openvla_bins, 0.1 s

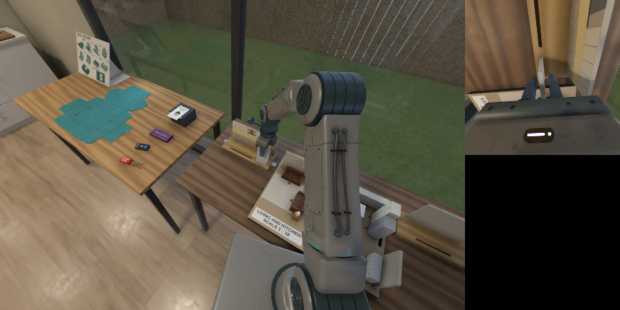R 147 -16 871, 0 63 78, 55 -65 52, 24. Base. Camera 777, 0 -63 -78

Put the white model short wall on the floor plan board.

128 128 128 128 128 128 0 128 128 128
